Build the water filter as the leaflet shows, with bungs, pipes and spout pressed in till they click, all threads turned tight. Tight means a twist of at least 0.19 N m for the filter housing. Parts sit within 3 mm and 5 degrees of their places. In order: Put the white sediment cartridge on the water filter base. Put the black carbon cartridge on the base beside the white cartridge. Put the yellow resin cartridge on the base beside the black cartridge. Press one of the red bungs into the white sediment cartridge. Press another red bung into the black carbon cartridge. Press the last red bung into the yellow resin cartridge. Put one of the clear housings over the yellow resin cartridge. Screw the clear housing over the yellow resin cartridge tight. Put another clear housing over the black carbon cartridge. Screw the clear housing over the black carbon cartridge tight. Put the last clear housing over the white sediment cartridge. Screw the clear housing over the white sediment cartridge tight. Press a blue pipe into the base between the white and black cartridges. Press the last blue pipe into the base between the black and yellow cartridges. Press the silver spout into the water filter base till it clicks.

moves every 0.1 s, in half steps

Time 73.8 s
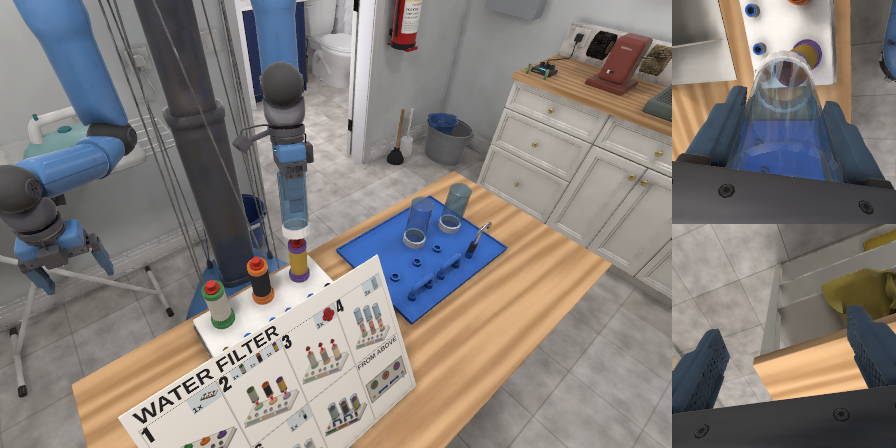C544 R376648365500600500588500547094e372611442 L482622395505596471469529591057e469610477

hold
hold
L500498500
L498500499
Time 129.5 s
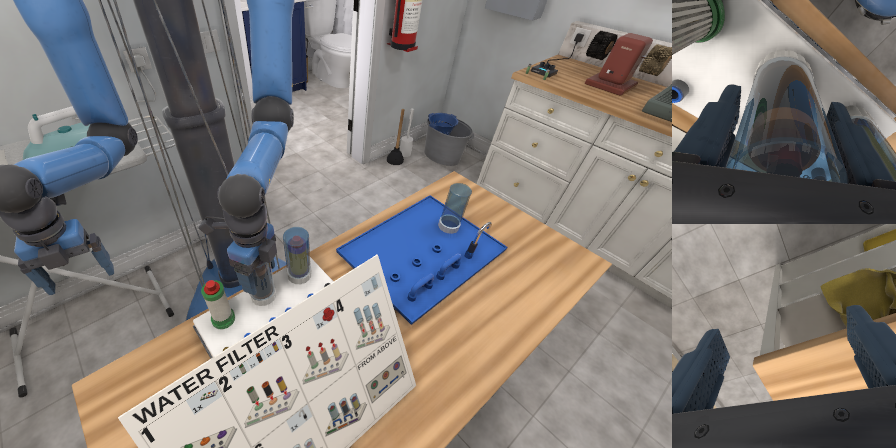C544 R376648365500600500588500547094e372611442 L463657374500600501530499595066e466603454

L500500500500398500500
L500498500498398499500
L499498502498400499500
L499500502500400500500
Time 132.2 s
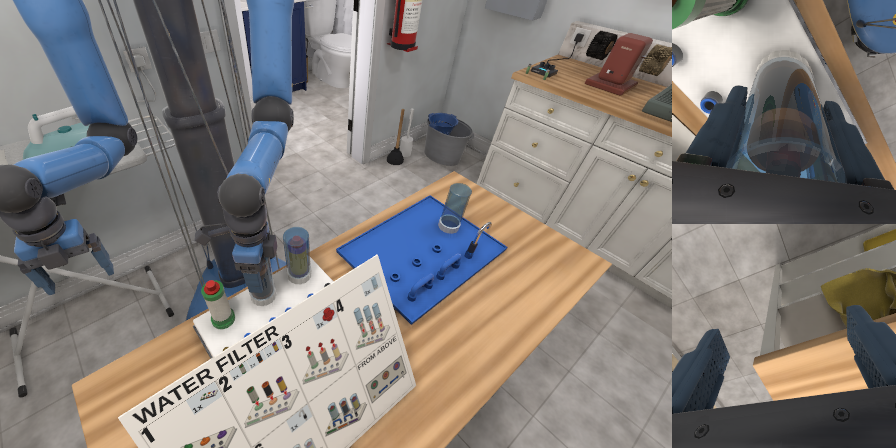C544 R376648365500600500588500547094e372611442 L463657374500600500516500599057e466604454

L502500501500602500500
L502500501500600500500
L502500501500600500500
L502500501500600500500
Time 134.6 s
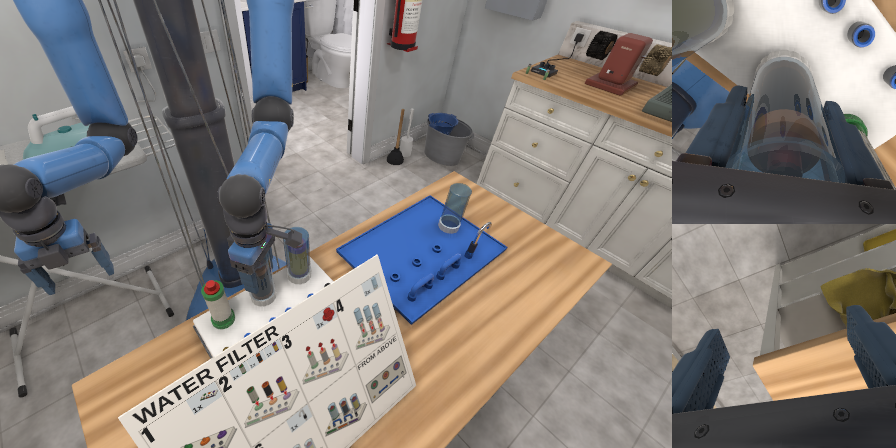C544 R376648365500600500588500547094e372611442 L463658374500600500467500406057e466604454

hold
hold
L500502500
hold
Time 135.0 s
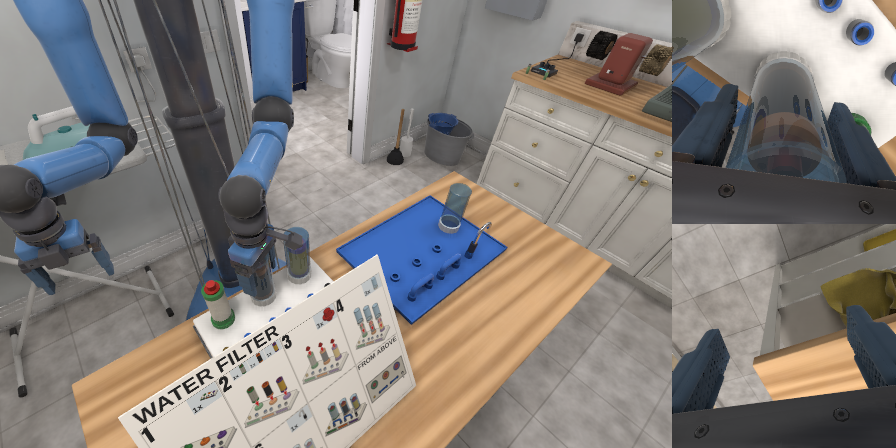C544 R376648365500600500588500547094e372611442 L463658374500600500463500407070e466604454

hold
hold
L500476500
L500452500500498500500
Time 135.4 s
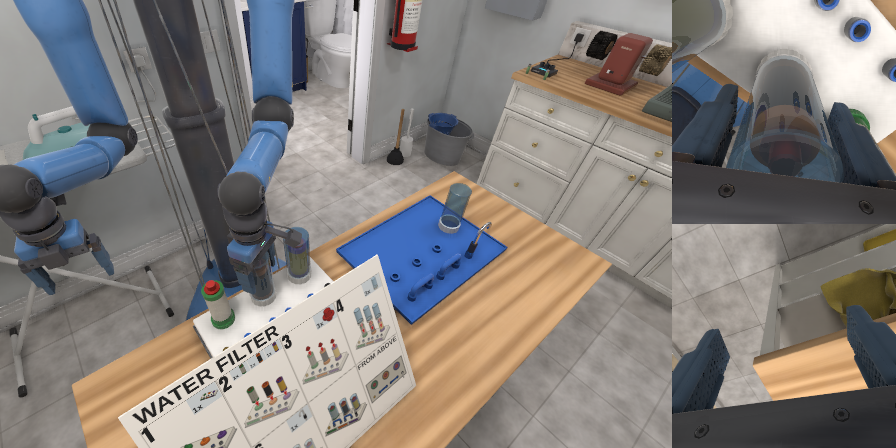C544 R376648365500600500588500547094e372611442 L463655374500600500463500407070e466604454

L500426500500494500500
L502410501498486499503
L509412503491478501500
L523426508485474501500
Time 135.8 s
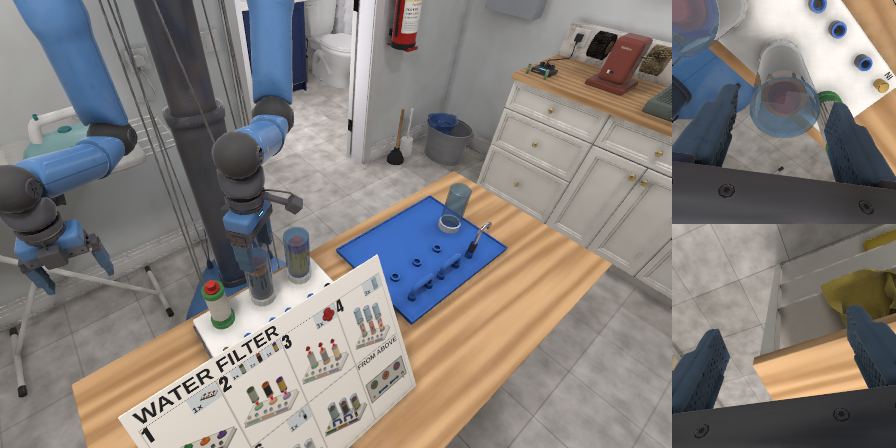C544 R376648365500600500588500547094e372611442 L464638375500600496472497404070e466603453

L547450516485470501500
L574474525489468501500
L589492530494466500500
L597504533497462501500
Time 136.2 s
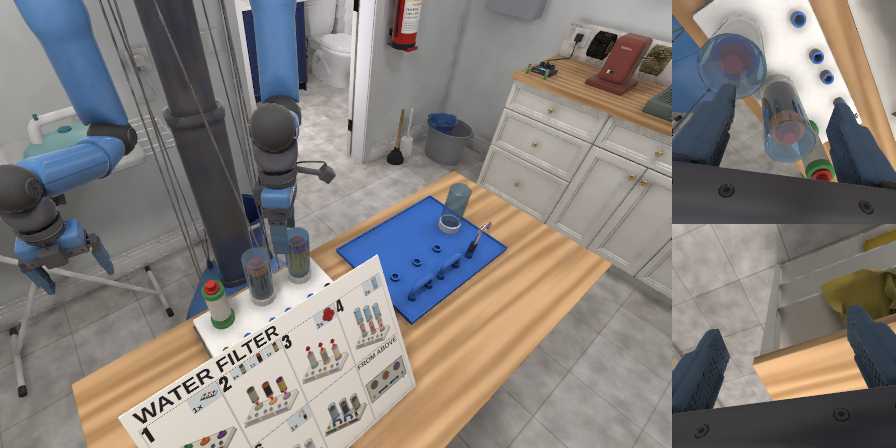C544 R376648365500600500588500547094e372611442 L479631380501599487496488401073e470606459

L599508531501462503500
L597508531502464501500
L597508531502464501500
L597508533504462501500
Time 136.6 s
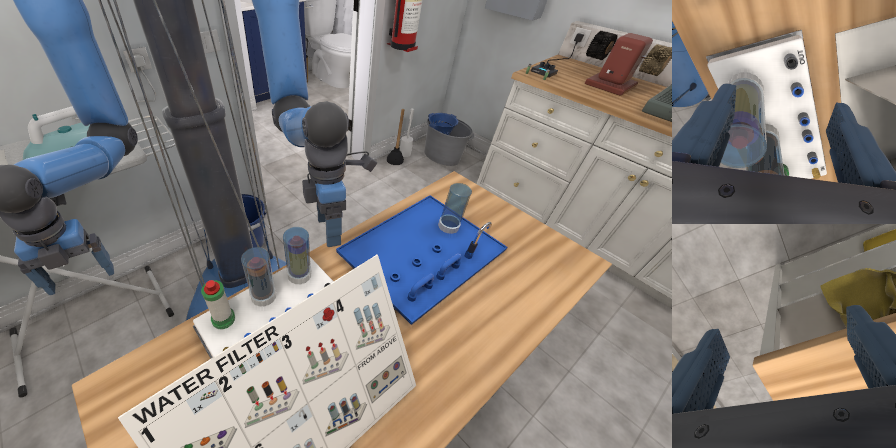C544 R376648365500600500588500547094e372611442 L503633388503599489529489405073e476606463

L597508533506462502500
L597508531506464502500
L597508533504464501500
L593508538504464501500
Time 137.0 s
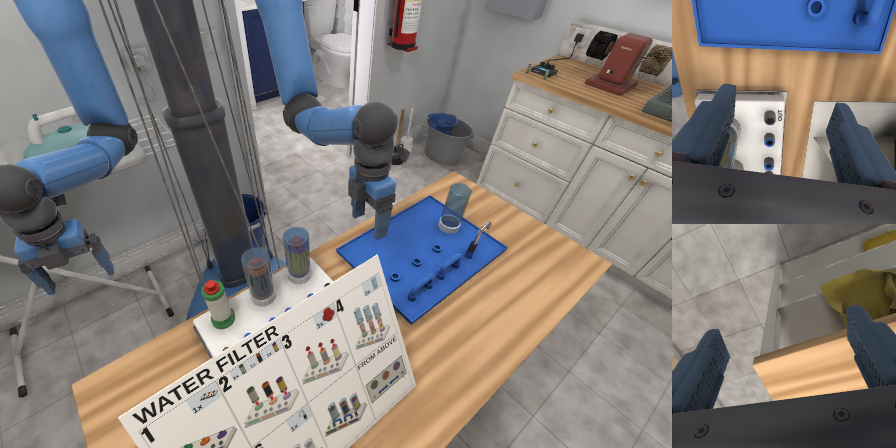C544 R376648365500600500588500547094e372611442 L525635395503600494555493417073e483605462

L588506545506464502500
L586506552506464502500
L581508559503464503500
L581508561503464503500
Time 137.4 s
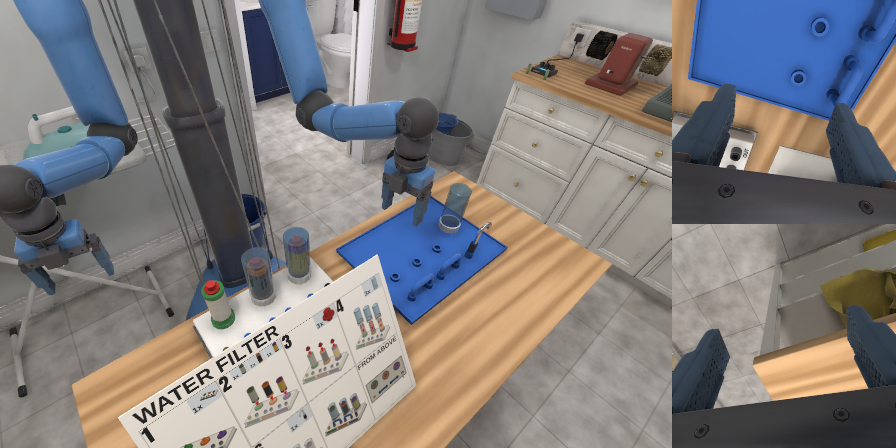C544 R376648365500600500588500547094e372611442 L544637407501600498576498435073e491604464

L580506563503464503500
L580506563504462501500
L580508563502462501500
L580508563502464501500
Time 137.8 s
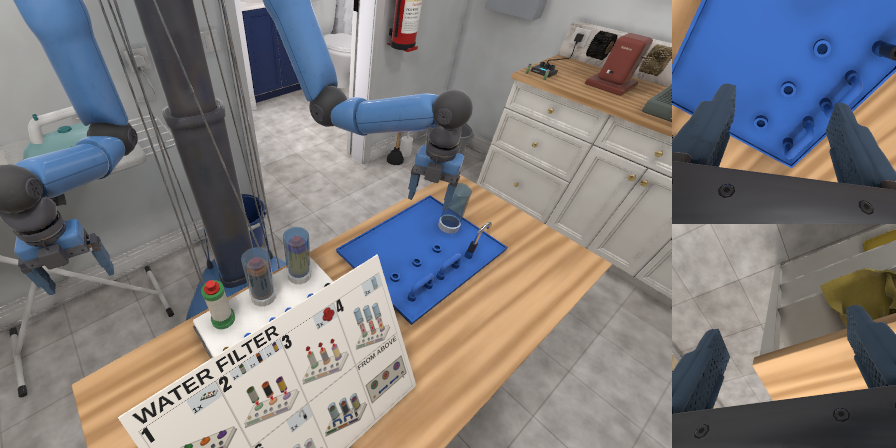C544 R376648365500600500588500547094e372611442 L562639421500600500591500459073e499602466

L579508565503464499500
L578506562501464498500
L576506562500464500500
L571506558500468500500
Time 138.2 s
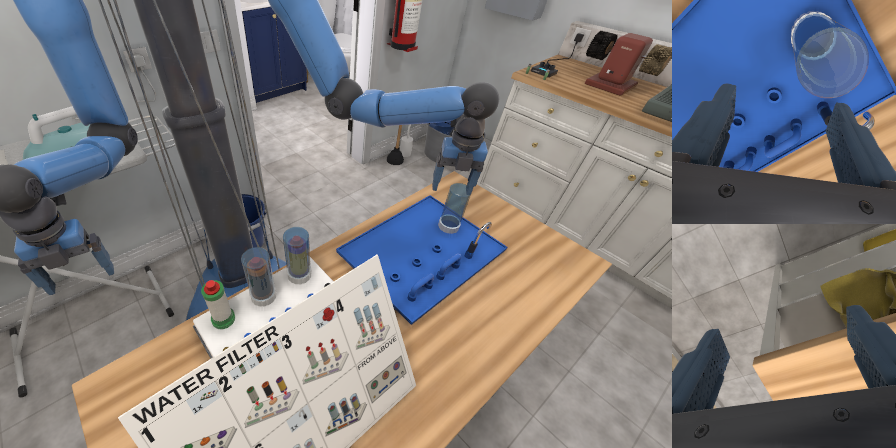C544 R376648365500600500588500547094e372611442 L578640433499600500599501483073e509598469

L555504544501474498500
L537502529501482498500
L518500515
hold
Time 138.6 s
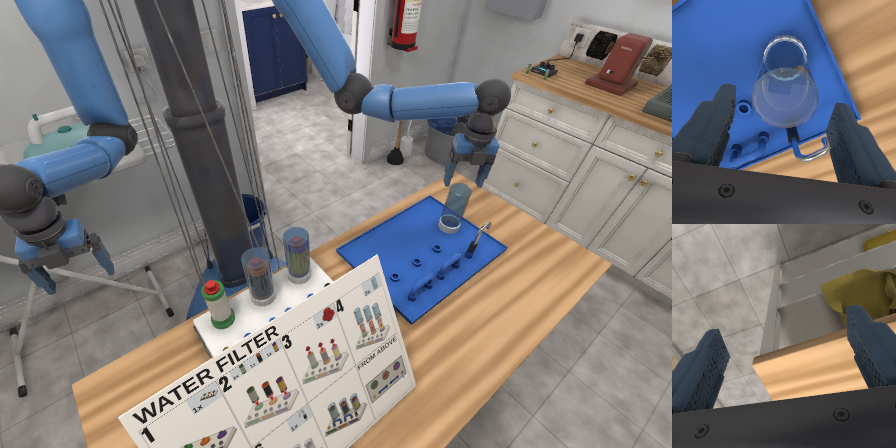C544 R376648365500600500588500547094e372611442 L587641441500600500600500497073e514595471

hold
L498500499
hold
hold
L500520500
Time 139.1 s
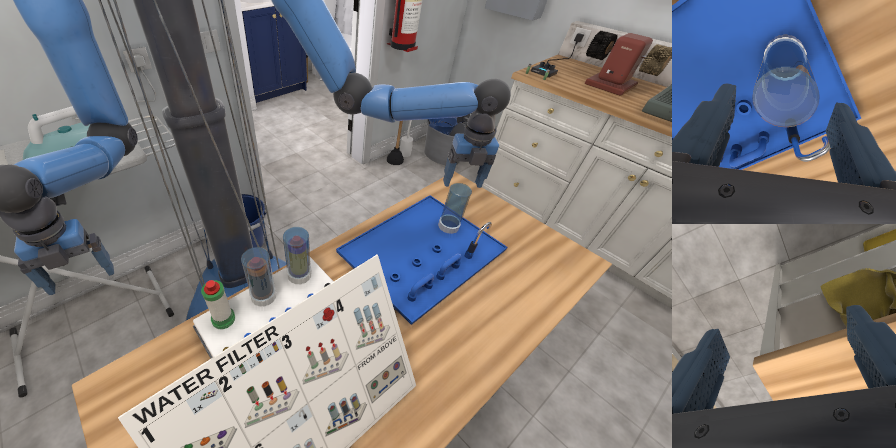C544 R376648365500600500588500547094e372611442 L587641441500600500600500497073e514596471

L500542500500498500500
L500554500
L500556500
L500556500
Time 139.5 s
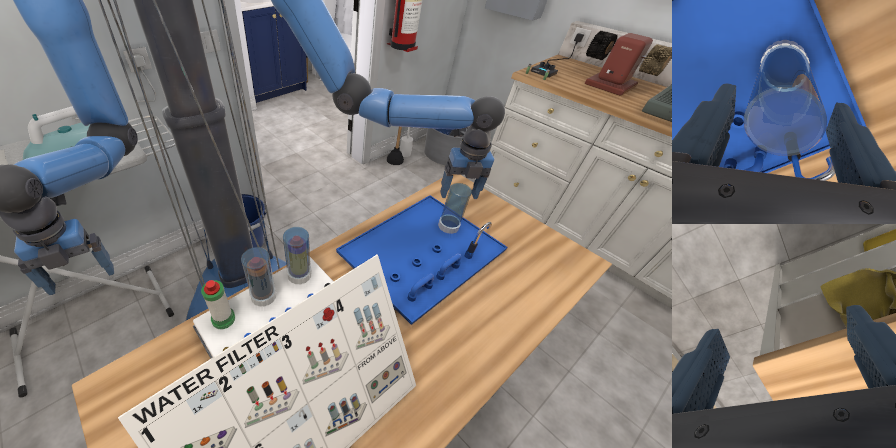C544 R376648365500600500588500547094e372611442 L587652440500600500600500498073e513596471

L502552501
L502544501
L500532500499500497479
L500518500
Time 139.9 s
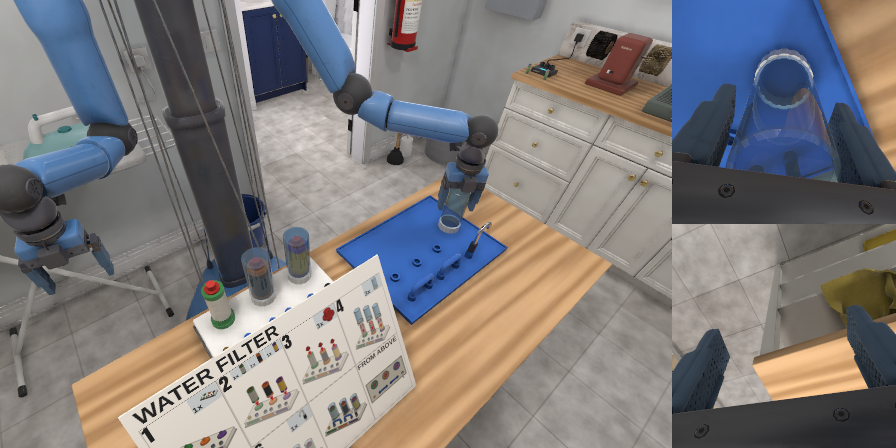C544 R376648365500600500588500547094e372611442 L587662440500600500600500498073e513596471

L500506500500500500500
L500500500
hold
hold
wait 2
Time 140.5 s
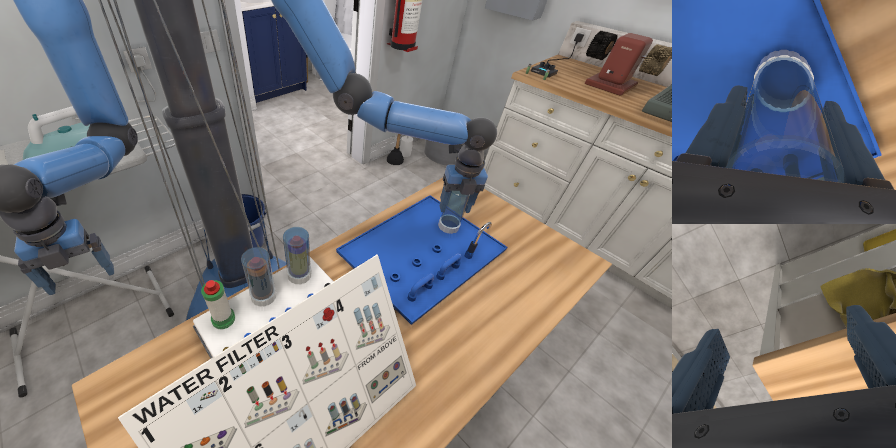C544 R376648365500600500588500547094e372611442 L587663440500600500600500498057e514596471

L498486499500498500500
L495472496500494500500
L485464482500486500500
L469460466498476499500
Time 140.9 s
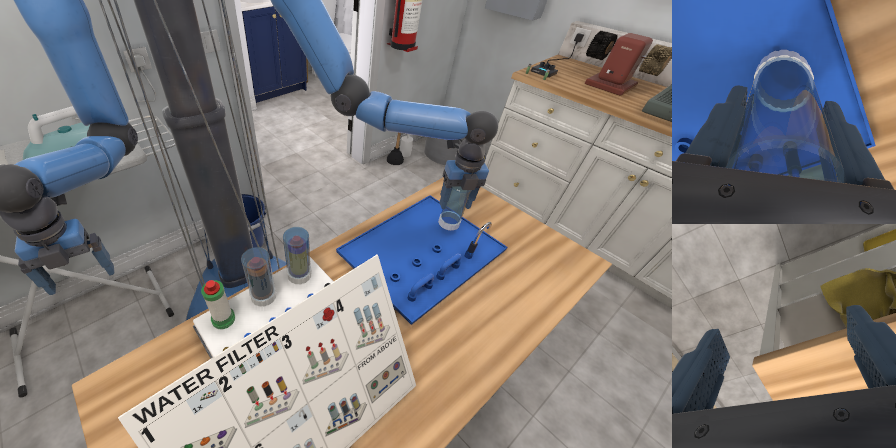C544 R376648365500600500588500547094e372611442 L585657438501600500600499506057e512597471

L455464453497468501500
L446468442499464502500
L441472436499464502500
L441474436497464501500
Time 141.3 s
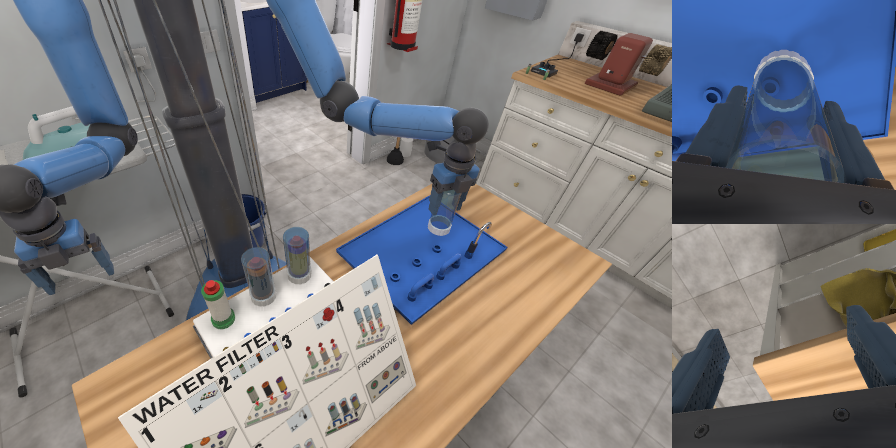C544 R376648365500600500588500547094e372611442 L573650425500600499594500533057e506599468

L441476436497464501500
L441476436499464502500
L443474437499464502500
L443474438497464501500
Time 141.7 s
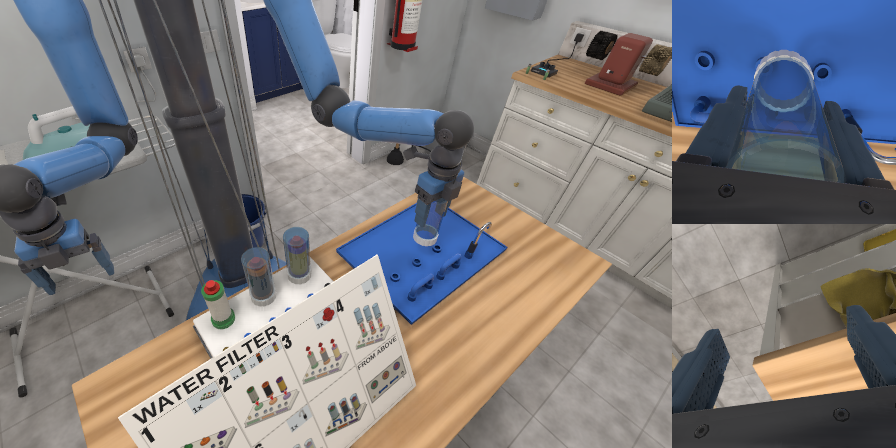C544 R376648365500600500588500547094e372611442 L561646412500600498584501555057e500600463

L441474438497464501500
L438474439497462501500
L438472441499462502500
L437472443499464502500
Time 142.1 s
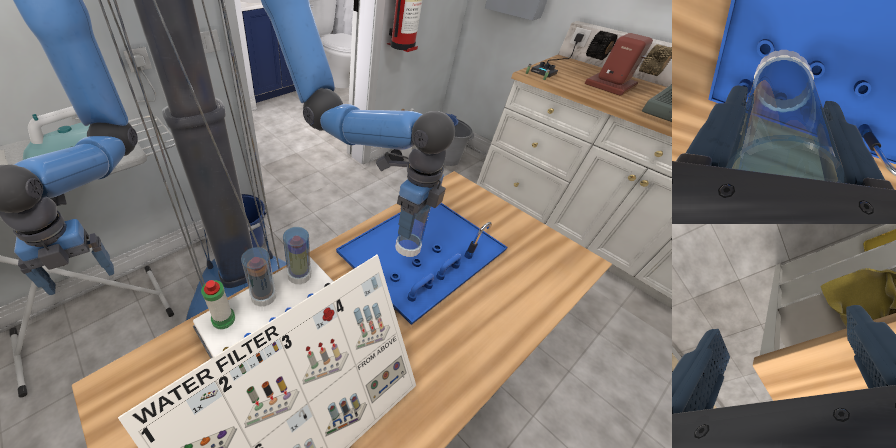C544 R376648365500600500588500547094e372611442 L546639397500600497562502579057e496600458

L434472446497464501500
L431474449497462501500
L429474453499462504500
L427472454497464503500
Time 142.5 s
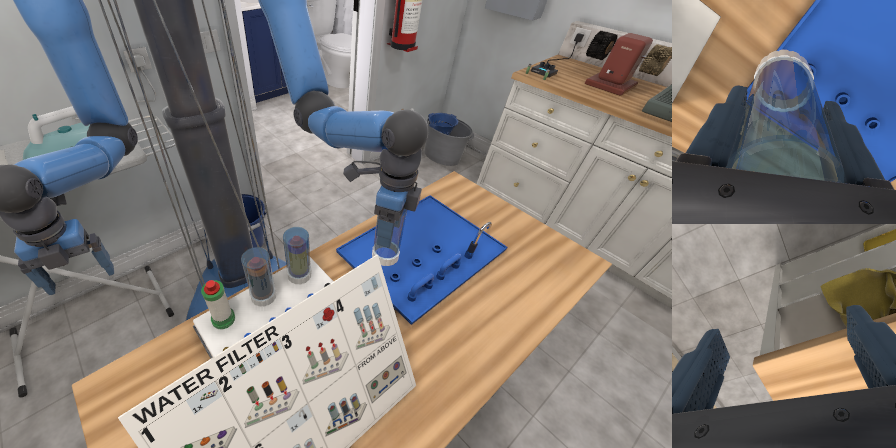C544 R376648365500600500588500547094e372611442 L530633385500600496537504593057e491599453

L427474461494466500500
L425476466492466499500
L423474472489464501500
L424474474487464502500
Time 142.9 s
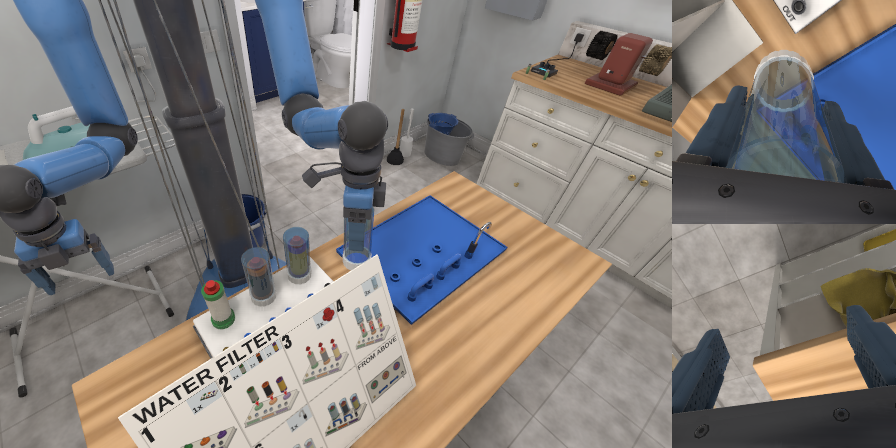C544 R376648365500600500588500547094e372611442 L513628378502599489511511599057e484601452

L424474476488466504500
L423476478488466504500
L422476480487466506500
L422476482489466509500
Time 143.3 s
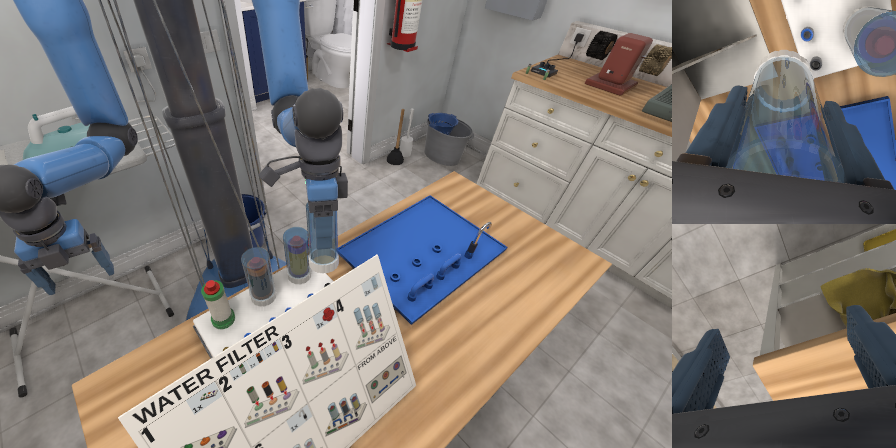C544 R376648365500600500588500547094e372611442 L498623374503598481487519597057e477602453

L420476486490466509500
L420476488490466509500
L420476488492466512500
L420476488491466514500
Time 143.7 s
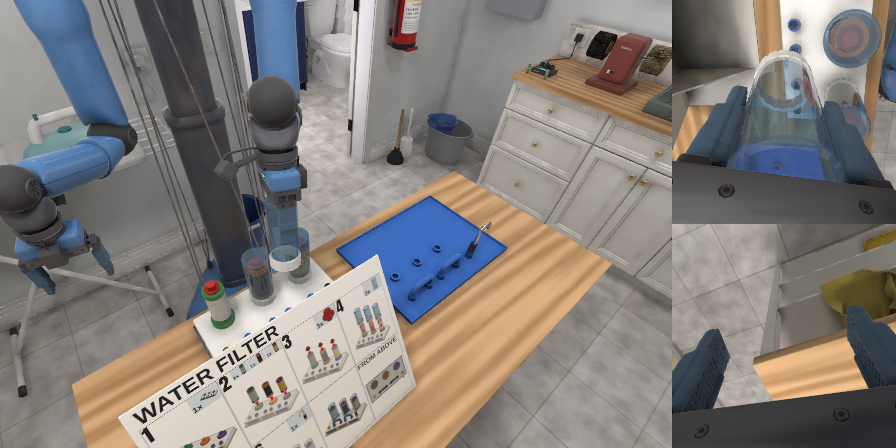C544 R376648365500600500588500547094e372611442 L477617370501597474457524587057e471603453

L420480488494466513500
L418484487497466514500
L417486485499466515500
L417492483501468515500
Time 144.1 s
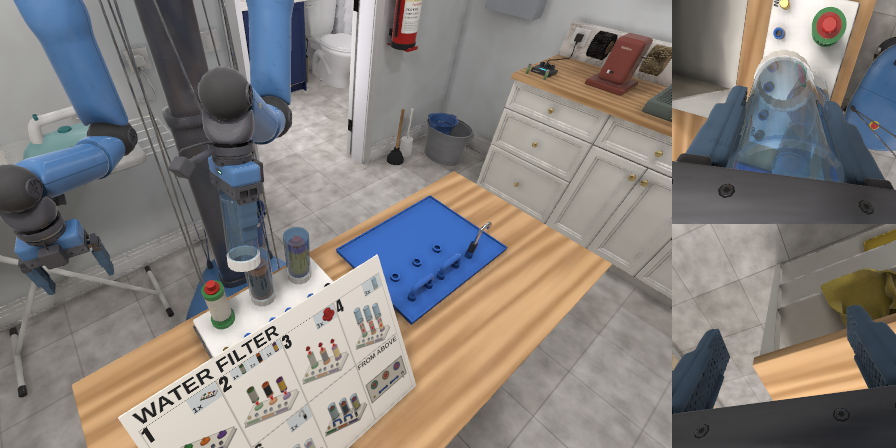C544 R376648365500600500588500547094e372611442 L459614367498596472434520572057e465602450

L422504480508468513500
L427516478513468511500
L446528480519472506500
L466534482520478503500
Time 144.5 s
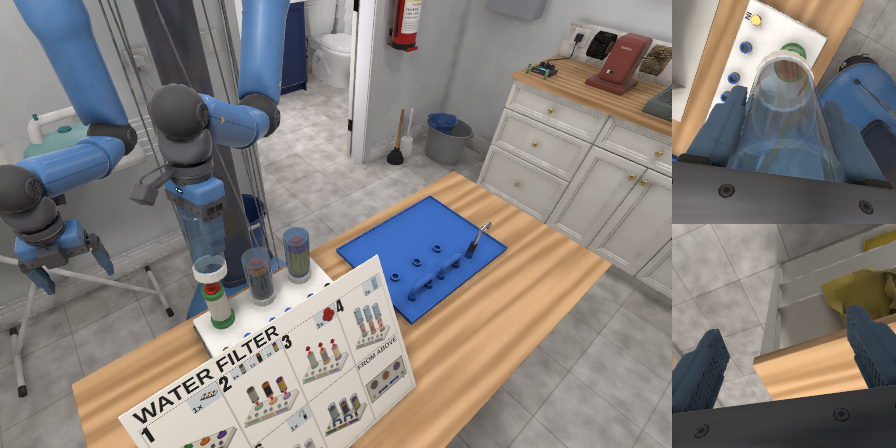C544 R376648365500600500588500547094e372611442 L445619362497599484418507557057e459597443

L484528486517486499500
L494520492513490500500
L499510497506494500500
hold
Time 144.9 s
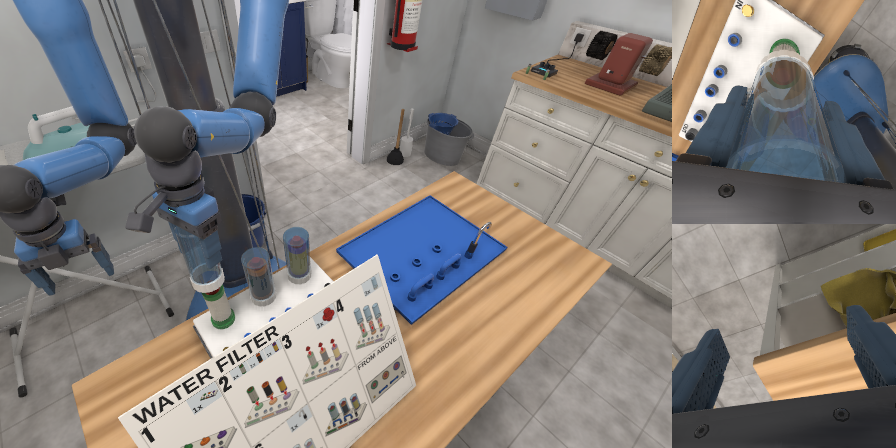C544 R376648365500600500588500547094e372611442 L443623360499600491415503552057e458594439

hold
hold
L499508496509502499500
L501520490515500499500
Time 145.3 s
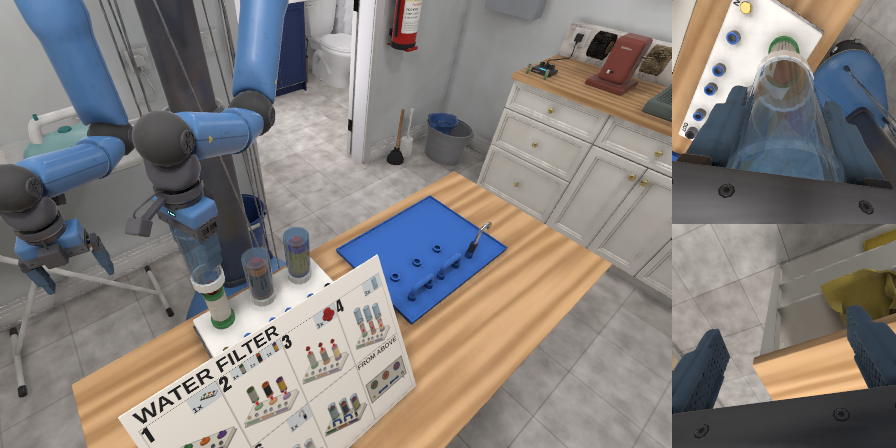C544 R376648365500600500588500547094e372611442 L443624360499600496415501553057e457593437

L501528490511500498500
L499530496507500498500
L500532500
L499532502
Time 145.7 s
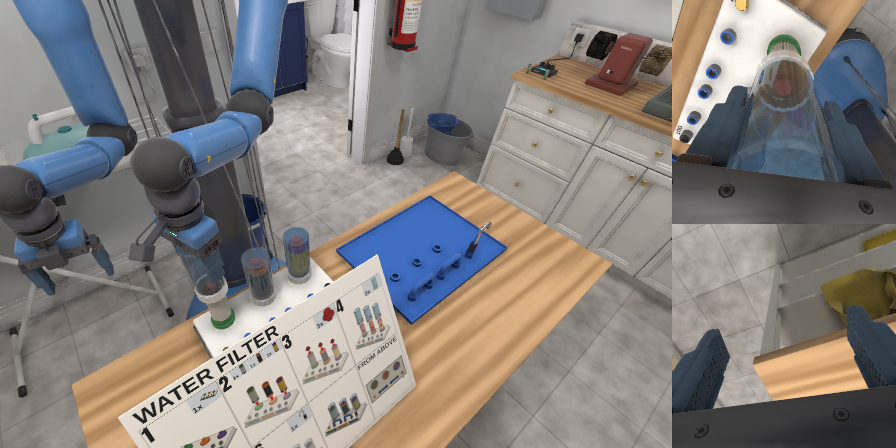C544 R376648365500600500588500547094e372611442 L444632359500600501415500552057e457591435

L499538502
L499542502
L500544500
L500546500
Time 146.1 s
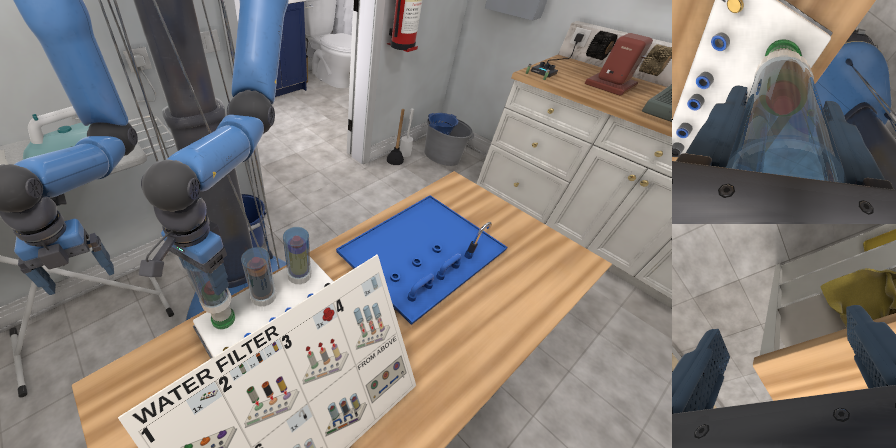C544 R376648365500600500588500547094e372611442 L443641359500600501415500552057e457593436

L500546500
L500544500
L501538503
L501532503
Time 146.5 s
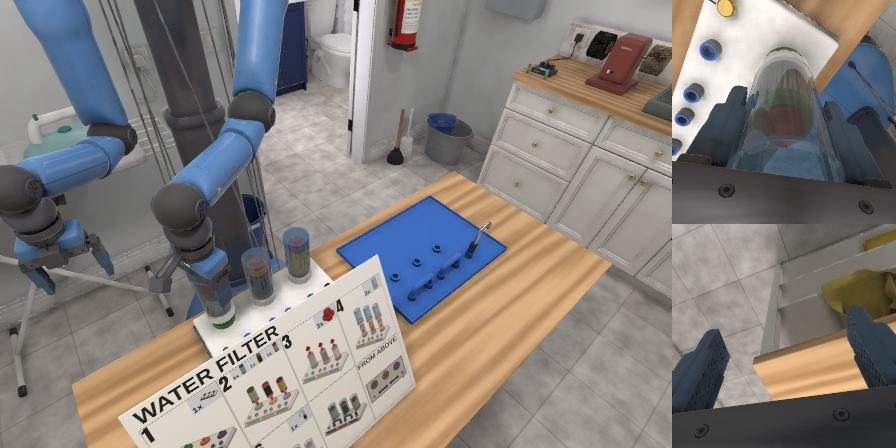C544 R376648365500600500588500547094e372611442 L444651359500600501415500552057e457593437

L500526500
L500520500
L500512500
L500508500
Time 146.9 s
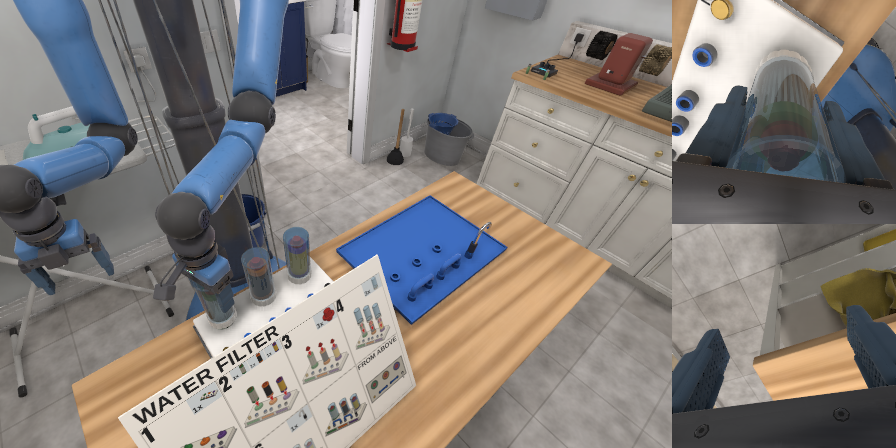C544 R376648365500600500588500547094e372611442 L443655359500600500415500552057e457593437

hold
L500502500
hold
hold
L500502500500546500500
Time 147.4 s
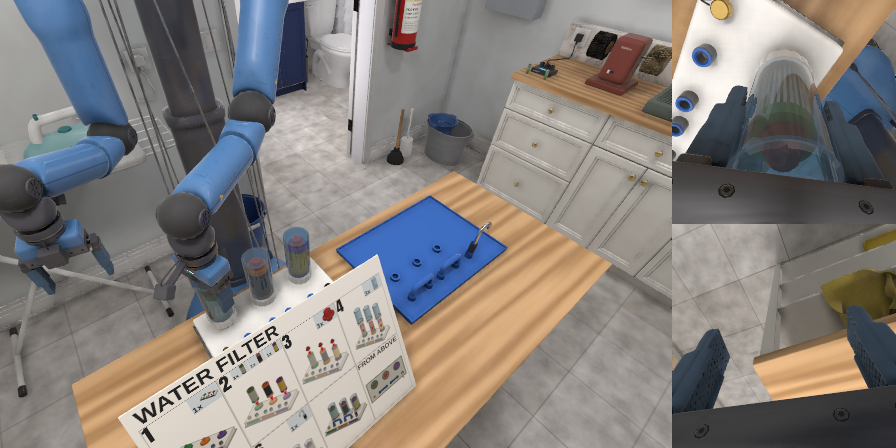C544 R376648365500600500588500547094e372611442 L443655359500600500418500557057e457593437

L500502500500590500500
L500502500500604500500
L500502500500606500500
L500502500500608500500
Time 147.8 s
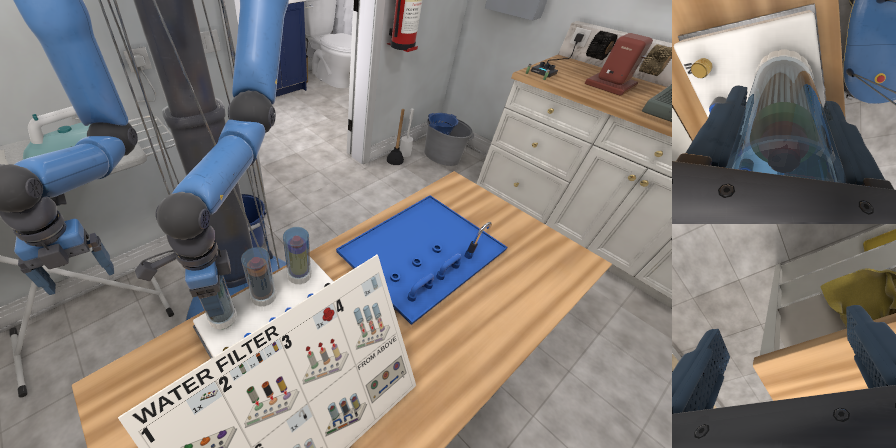C544 R376648365500600500588500547094e372611442 L443655359500600500472500596057e457593437

L500502500500608500500
L500502500500606500500
L500502500500606500500
L500502500500608500500
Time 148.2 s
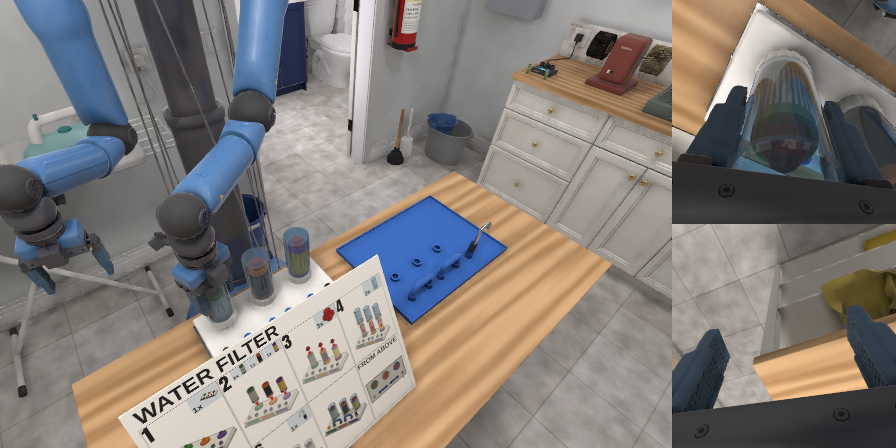C544 R376648365500600500588500547094e372611442 L443655359500600500559500580057e457593437

L500502500500608500500
L500502500500606500500
L500502500500606500500
L500502500500608500500
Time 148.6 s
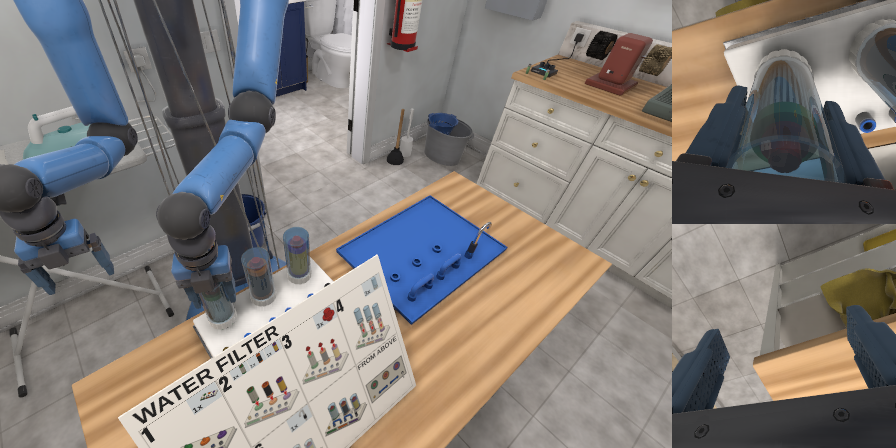C544 R376648365500600500588500547094e372611442 L443655359500600500599500512057e457593438

L500502500500608500500
L500502500500606500500
L500502500500606500500
L500502500500608500500
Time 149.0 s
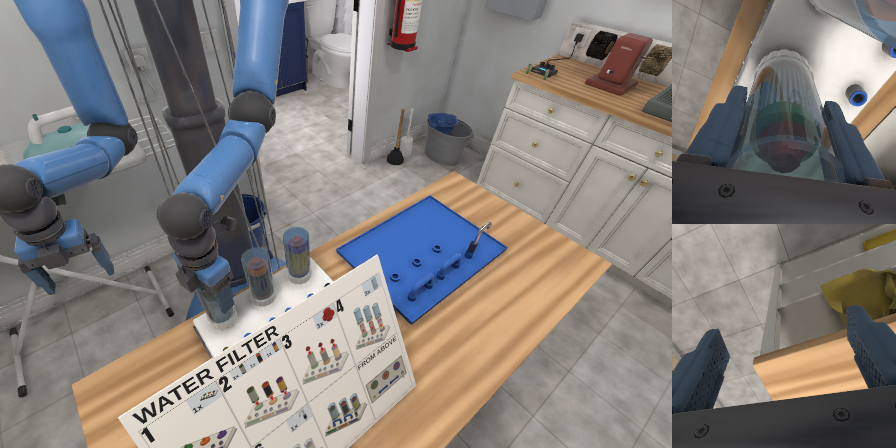C544 R376648365500600500588500547094e372611442 L444655359500600500577500436057e457593438

L500502500500608500500
L500502500500606500500
L500502500500608500500
L500502500500608500500
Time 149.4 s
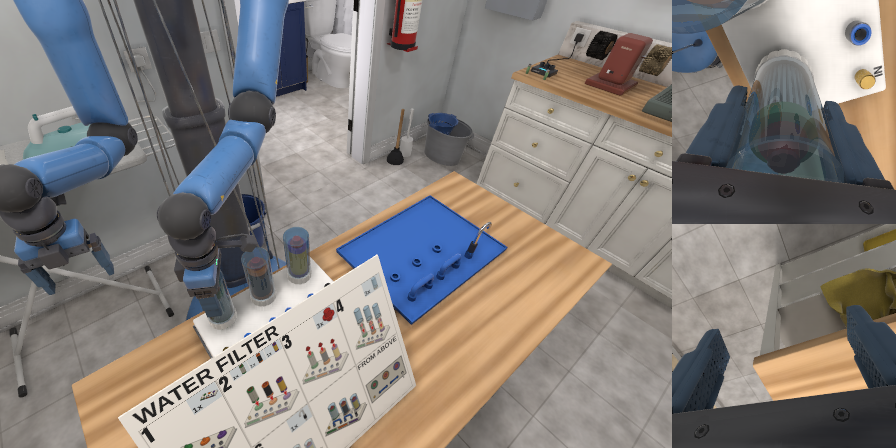C544 R376648365500600500588500547094e372611442 L444656359500600500506500400057e458593438

L500502500500606500500
L500502500500606500500
L500502500500606500500
L500502500500608500500
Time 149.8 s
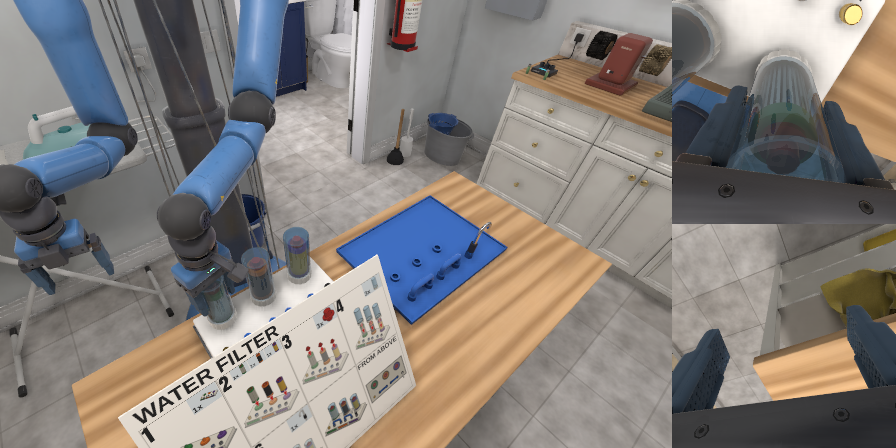C544 R376648365500600500588500547094e372611442 L444656359500600500432500427057e458593437

L500502500500608500500
L500502500500606500500
L500504500500600500510
L500502500500562500509
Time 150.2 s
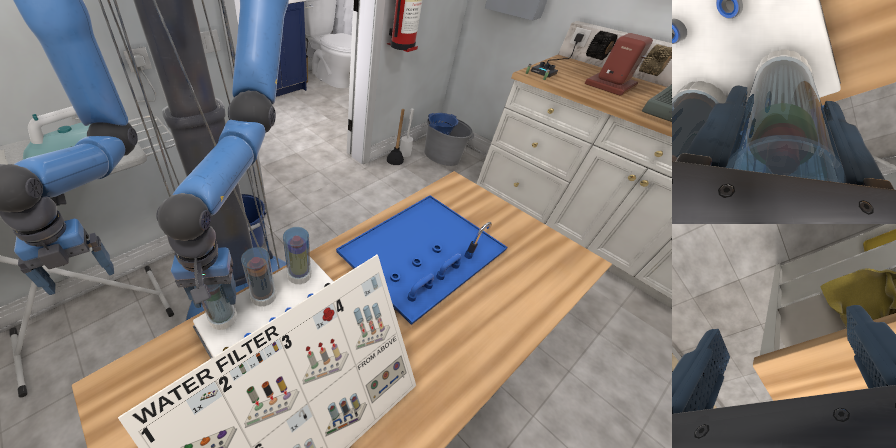C544 R376648365500600500588500547094e372611442 L443656359500600500400500493057e457593437

L500502500500522500500
hold
L500502500
hold
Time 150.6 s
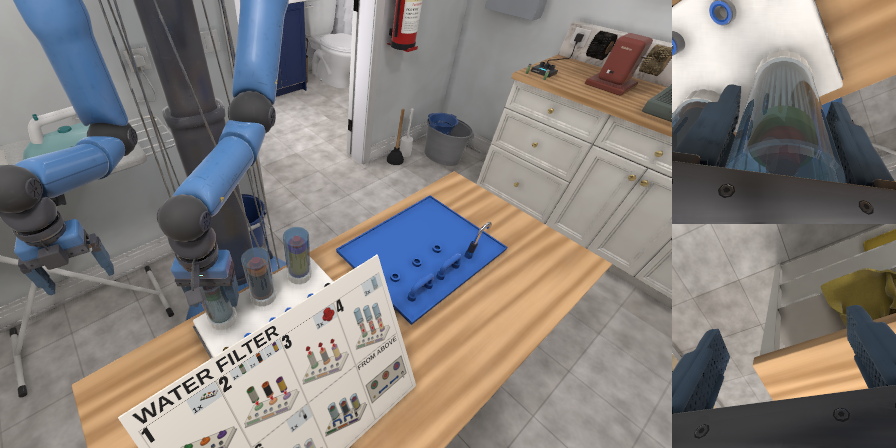C544 R376648365500600500588500547094e372611442 L444656359500600500400500497066e457593437

L499500502500492500500
L499498502500454500500
L500498500500412500500
L500500500500396500500
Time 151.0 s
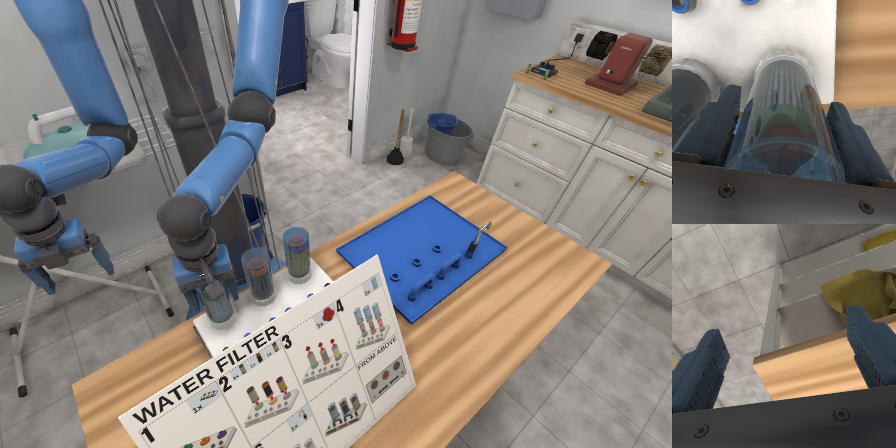C544 R376648365500600500588500547094e372611442 L443656359500600500412500453066e457593437

L500500500500392500500
L500500500500392500500
L500500500500392500500
L500500500500392500500
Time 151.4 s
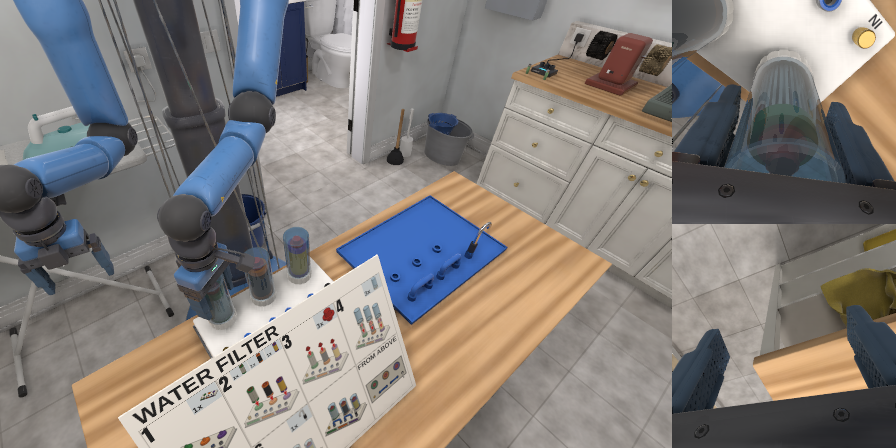C544 R376648365500600500588500547094e372611442 L443656359500600500475500403066e458593437

L500498500500392500500
L500498500500392500500
L500500500500392500500
L500500500500392500500
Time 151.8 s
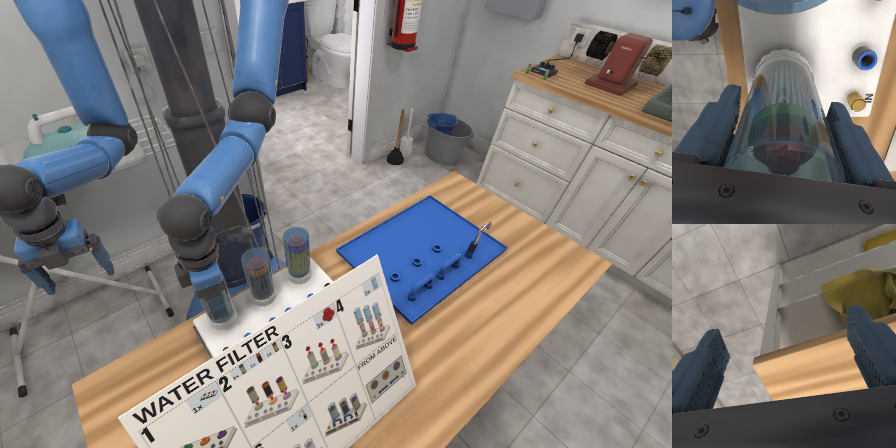C544 R376648365500600500588500547094e372611442 L443656359500600500555500417066e458593438

L499500502500392500500
L499500502500392500500
L500500500500392500500
L500498500500390500500
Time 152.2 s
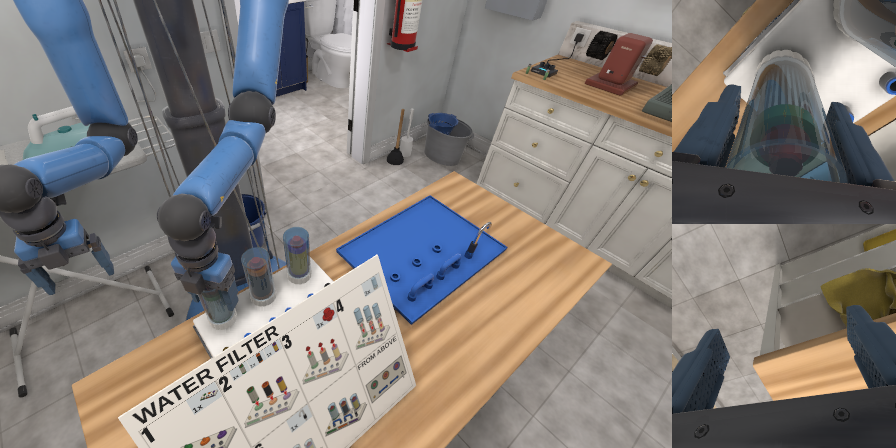C544 R376648365500600500588500547094e372611442 L443656359500600500599500485066e457593438

L500498500500392500500
L500500500500392500500
L500500500500392500500
L500500500500392500500
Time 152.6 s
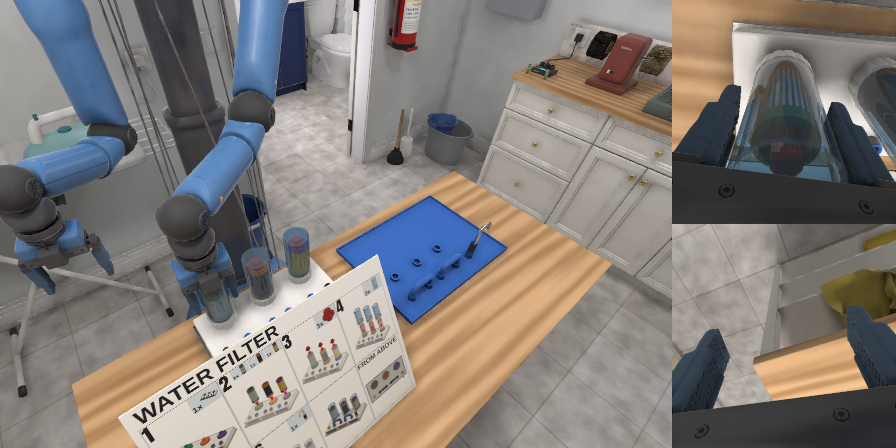C544 R376648365500600500588500547094e372611442 L443656359500600500577500563066e457593437

L502500501500398500500
L502498501500438500500
L499498502500480500500
hold
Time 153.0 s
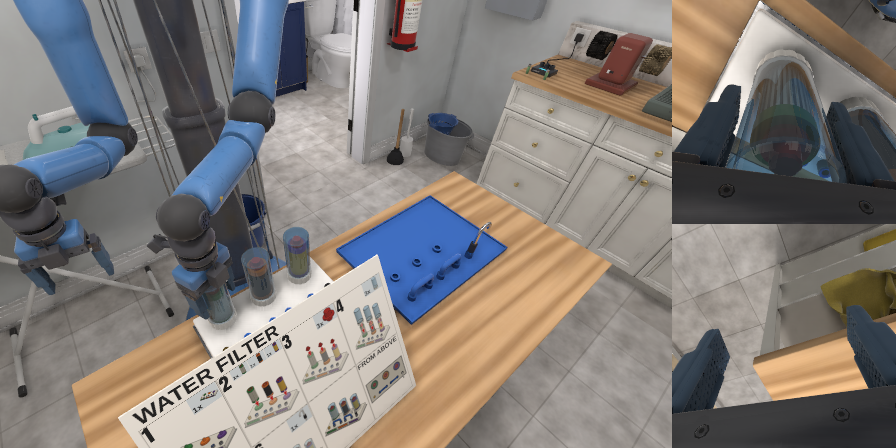C544 R376648365500600500588500547094e372611442 L443656359500600500548500588066e457593437

L500500500500500500486
hold
L500500500
hold
hold
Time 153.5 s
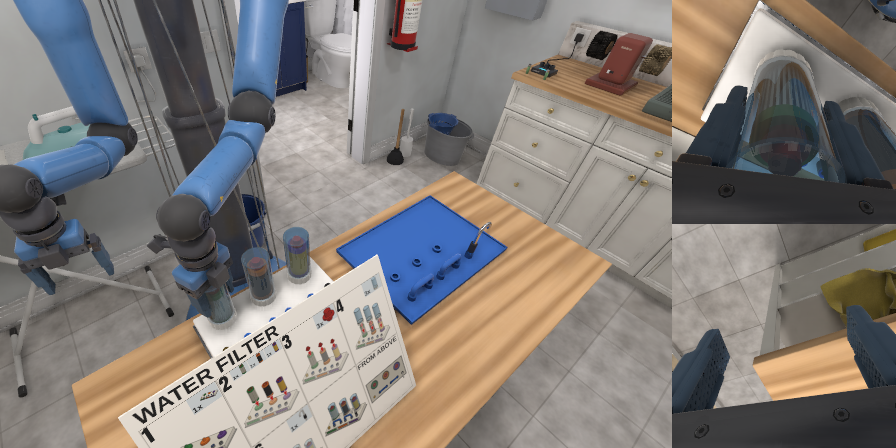C544 R376648365500600500588500547094e372611442 L444656359500600500548500588057e457593437

hold
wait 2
L500500500500546500500
L500500500500594500500
L500500500500608500500
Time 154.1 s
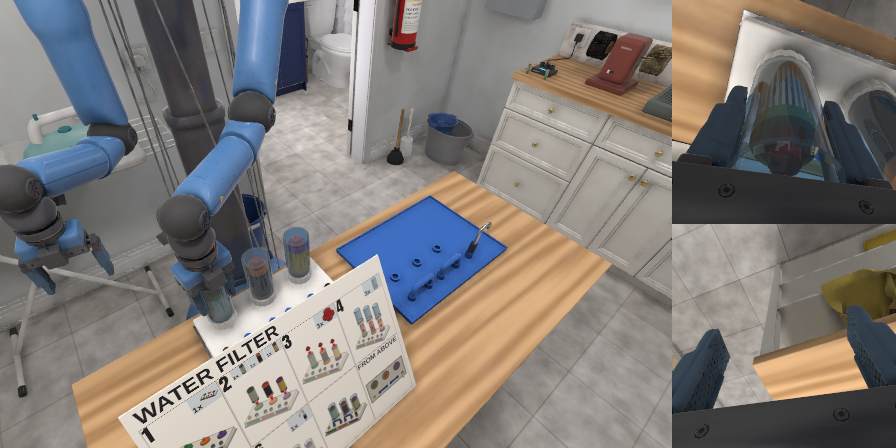C544 R376648365500600500588500547094e372611442 L444656359500600500576500566056e457593437

L500500500500608500500
L500500500500608500500
L500500500500608500500
L500500500500608500500
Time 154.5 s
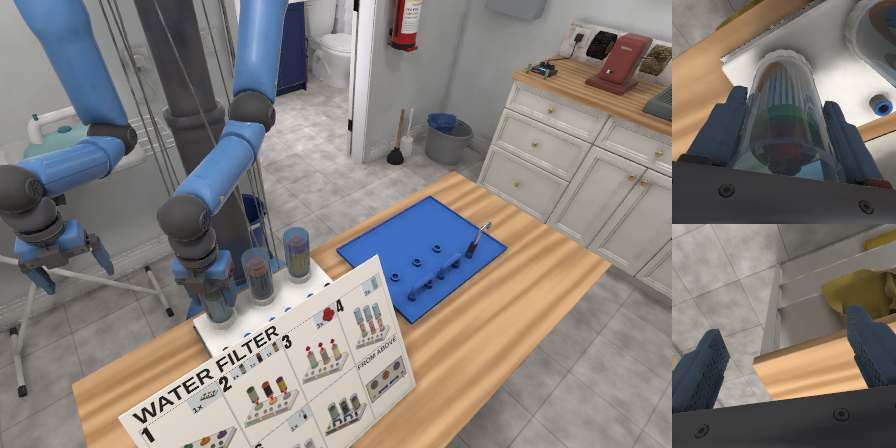C544 R376648365500600500588500547094e372611442 L444656359500600500599500488056e457593438

L500500500500608500500
L500500500500608500500
L500500500500608500500
L500500500500608500500
